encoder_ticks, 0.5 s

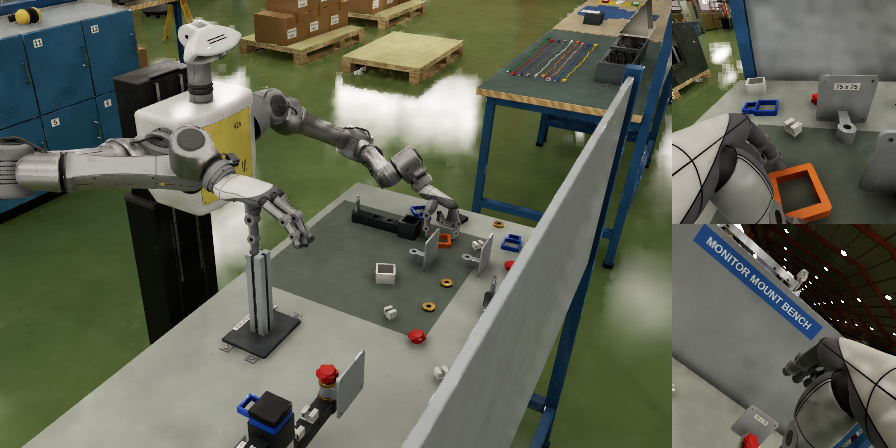R joints 73 109 -63 135 50 -49 69, 586 -408 345, 45 -6 -89, 89 1 45, 104, tips 9 -10 133, 25 112 135, 6 113 135, -11 113 131. L joints 22 57 -31 120 30 -65 90, 641 298 18, 21 -45 -87, -90 -45 2, 35, tips 12 -13 134, 17 -81 135, 7 -47 73, -10 -44 64. Torso joints 620. Base. Camera 1162 -1197 940, -44 75 -50, 86 51 1
2874,3292,1334,3584,2621,1494,2839,104,9,-10,133,25,112,135,6,113,135,-11,113,131,2295,2700,1699,3416,2390,1309,3075,35,12,-13,134,17,-81,135,7,-47,73,-10,-44,64,620,0,0,2048

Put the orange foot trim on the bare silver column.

2873,3293,1333,3585,2618,1495,2840,104,9,-10,133,25,112,135,7,113,135,-11,113,131,2372,2744,1728,3483,2501,1235,3070,20,13,-35,131,19,-60,131,7,-48,68,-11,-47,60,621,0,0,2048
